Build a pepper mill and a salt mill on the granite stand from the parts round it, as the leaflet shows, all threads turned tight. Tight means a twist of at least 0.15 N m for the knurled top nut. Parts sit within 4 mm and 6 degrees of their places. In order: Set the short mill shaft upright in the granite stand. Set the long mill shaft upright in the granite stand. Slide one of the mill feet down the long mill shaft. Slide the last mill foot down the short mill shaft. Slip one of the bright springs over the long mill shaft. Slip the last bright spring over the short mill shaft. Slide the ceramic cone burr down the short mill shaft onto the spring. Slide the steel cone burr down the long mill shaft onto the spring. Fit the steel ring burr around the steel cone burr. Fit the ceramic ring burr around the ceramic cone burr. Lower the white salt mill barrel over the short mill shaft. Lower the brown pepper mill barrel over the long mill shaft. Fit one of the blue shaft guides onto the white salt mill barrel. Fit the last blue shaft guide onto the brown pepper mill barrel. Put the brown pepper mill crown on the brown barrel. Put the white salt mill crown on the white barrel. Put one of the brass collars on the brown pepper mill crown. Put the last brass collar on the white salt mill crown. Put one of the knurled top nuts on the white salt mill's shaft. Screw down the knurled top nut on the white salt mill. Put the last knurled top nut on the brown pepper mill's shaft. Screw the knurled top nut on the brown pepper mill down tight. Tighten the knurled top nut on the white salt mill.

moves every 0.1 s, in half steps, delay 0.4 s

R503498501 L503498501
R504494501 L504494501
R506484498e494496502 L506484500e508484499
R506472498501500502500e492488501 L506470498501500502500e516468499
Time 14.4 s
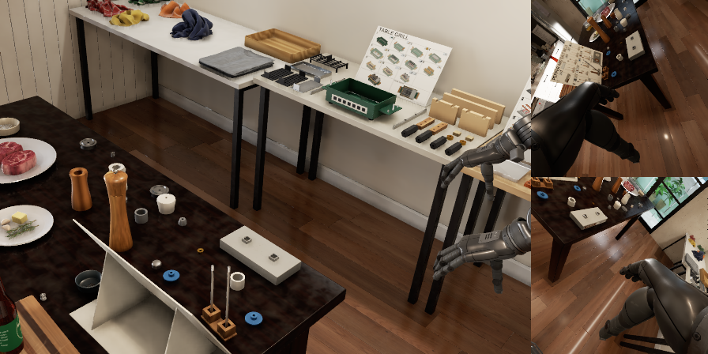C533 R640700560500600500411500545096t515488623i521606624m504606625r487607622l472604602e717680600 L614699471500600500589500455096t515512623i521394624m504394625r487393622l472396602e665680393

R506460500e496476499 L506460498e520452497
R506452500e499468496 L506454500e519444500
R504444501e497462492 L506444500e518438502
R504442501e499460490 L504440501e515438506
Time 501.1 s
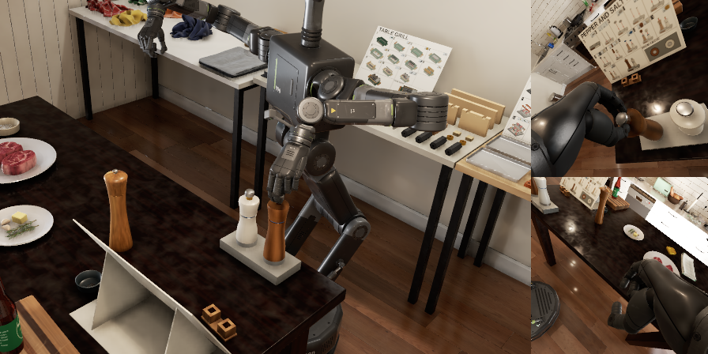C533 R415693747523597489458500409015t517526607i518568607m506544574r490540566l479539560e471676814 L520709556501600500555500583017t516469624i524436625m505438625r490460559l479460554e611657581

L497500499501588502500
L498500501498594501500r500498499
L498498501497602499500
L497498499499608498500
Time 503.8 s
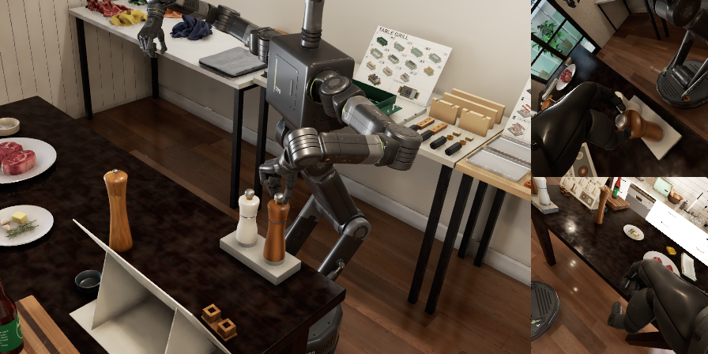C533 R415693747523597489458500409015t517526607i518568607m506544574r490540566l479539560e471676814 L520709555500600500548500412031t515476624i523430625m506430625r490459561l479461555e593677568

L503498501500398500500r500499501
L503498501500392500500r500499501e584458553
L501498502501392502500
L498498501501394502500
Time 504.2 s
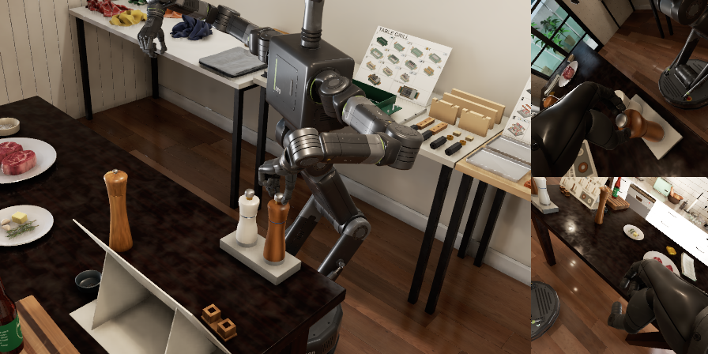C533 R415693747523597489458500409015t517526607i518568607m506544574r490540566l479539560e471676814 L520709555500600500557500418031t515476624i523430625m506430625r490461565l479460558e595676569

L498500501501400502500
L496498501499408503500
L496498501499414503500
L496498499500414500500
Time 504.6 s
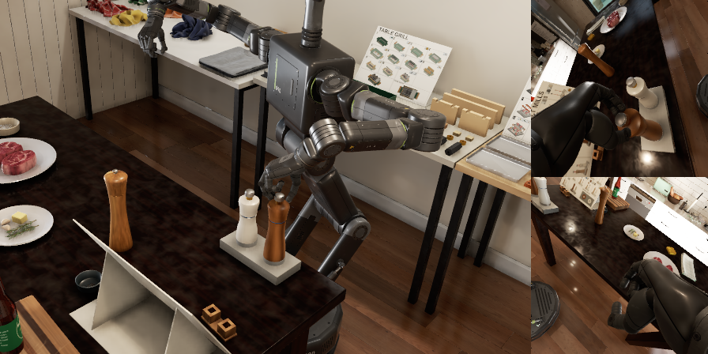C533 R415693747523597489458500409015t517526607i518568607m506544574r490540566l479539560e471676814 L520709555500600500597500476031t515476624i523430625m506430625r490460566l479461559e611667579

L497498499500412500500
L497500499501406502500e470504474
L497500497501402502500
L497500497500398500500
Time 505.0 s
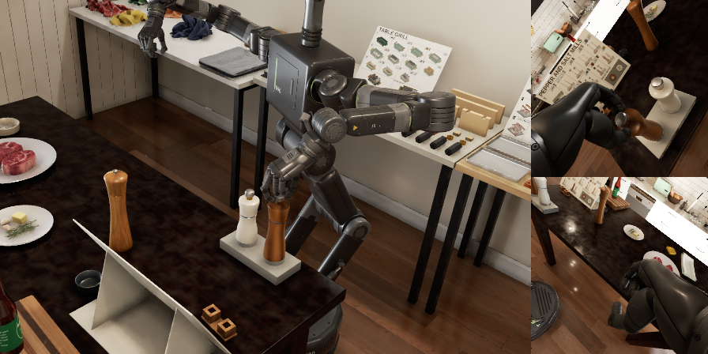C533 R415693747523597489458500409015t517526607i518568607m506544574r490540566l479539560e471676814 L520709555500600500592500540031t515476624i523430625m506430625r490460566l479461559e617658586

L497500497500400500500
L497500499500428500500
L499500498502466499500
L502500499
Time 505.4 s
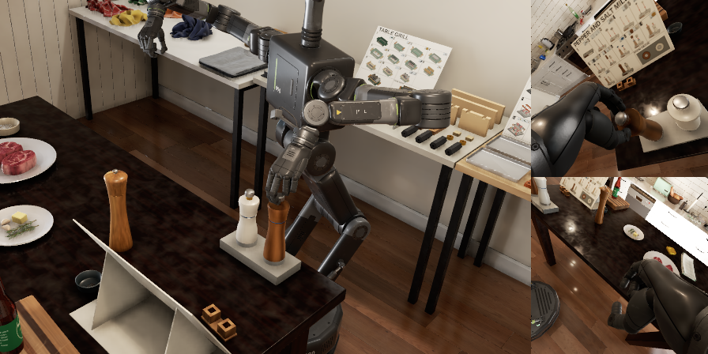C533 R415693747523597489458500409015t517526607i518568607m506544574r490540566l479539560e471676814 L520709556499600500550500586031t515476624i523430625m506430625r490460566l479461559e612657582

Lt500499500i500502500m500501500
Lt500496500i500505500m500505500
Li500505500
Lt500496500i500505500m500505500
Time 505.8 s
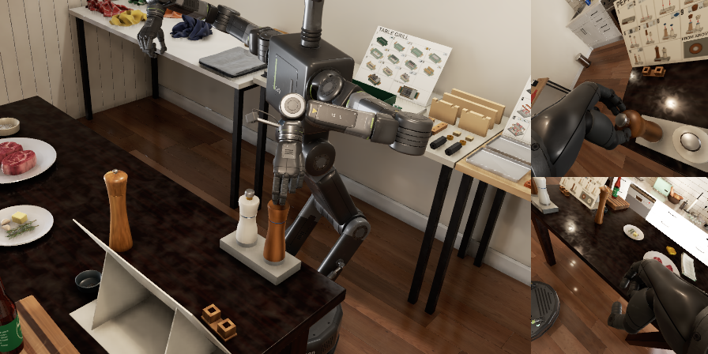C533 R415693747523597489458500409015t517526607i518568607m506544574r490540566l479539560e471676814 L520709555499600500503500600031t515476624i523430625m506430625r490460566l479461559e599669572

Lt500497500i500506500m500505500
Lt500497500i500506500m500505500
Lt500501500i500500499m500505500
Lt501495499i500503499m500501499
